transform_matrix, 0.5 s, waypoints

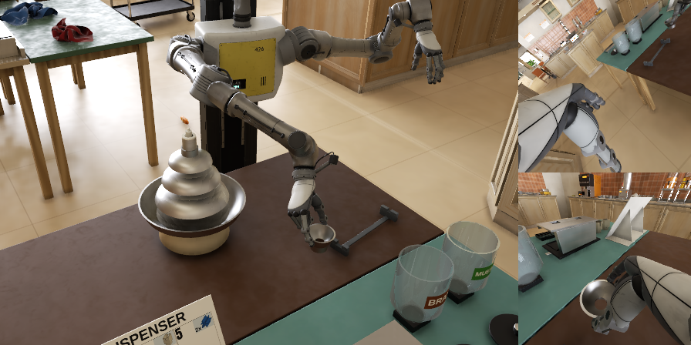R 882 -60 109, 41 32 -85, 57 -82 -3, 44, tips 12 10 134, 16 92 136, 7 48 68, -11 46 60. L 386 576 292, 0 0 -100, -100 0 0, 104, tips 9 10 133, 25 -112 135, 7 -113 135, -11 -113 131. Base. Camera 1855 -613 1022, -78 30 -55, 35 94 2
right matrix: 0.709 0.574 0.409 0.882 0.478 -0.818 0.320 -0.060 0.518 -0.031 -0.855 0.109; gripper: 0.044; thumb: 0.012 0.010 0.134; index: 0.016 0.092 0.136; middle: 0.007 0.048 0.068; ring: -0.011 0.046 0.060
left matrix: 0.000 -1.000 -0.002 0.386 -1.000 0.000 -0.002 0.576 0.002 0.002 -1.000 0.292; gripper: 0.104; thumb: 0.009 0.010 0.133; index: 0.025 -0.112 0.135; middle: 0.007 -0.113 0.135; ring: -0.011 -0.113 0.131
base: 0.000 0.000 0.000

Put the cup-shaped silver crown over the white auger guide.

right matrix: 0.625 0.696 0.353 0.820 0.582 -0.717 0.383 -0.162 0.520 -0.034 -0.853 0.258; gripper: 0.028; thumb: 0.011 0.026 0.132; index: 0.017 0.076 0.135; middle: 0.007 0.048 0.069
left matrix: 0.000 -1.000 -0.001 0.386 -1.000 0.000 -0.001 0.576 0.001 0.001 -1.000 0.292
